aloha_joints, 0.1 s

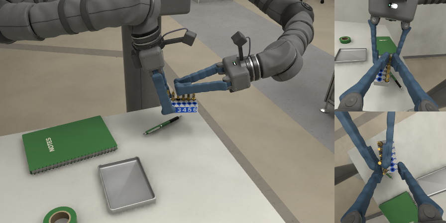R joints 74 31 -72 102 -132 105 -43, 522 -46 108, 5 26 -96, 98 -21 -1, 39. L joints 58 37 -66 88 -64 69 -97, 516 -11 144, -20 -94 -27, -98 21 0, 5. Camera 1191 -240 552, -79 23 -56, 27 96 2
[1.011, 0.643, -1.151, 1.527, -1.112, 1.212, -1.696, 0.04, 1.294, 0.537, -1.258, 1.785, -2.300, 1.837, -0.749, 0.31]

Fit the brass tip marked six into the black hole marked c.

[1.008, 0.640, -1.152, 1.521, -1.113, 1.214, -1.703, 0.00, 1.293, 0.537, -1.257, 1.786, -2.300, 1.837, -0.749, 0.24]
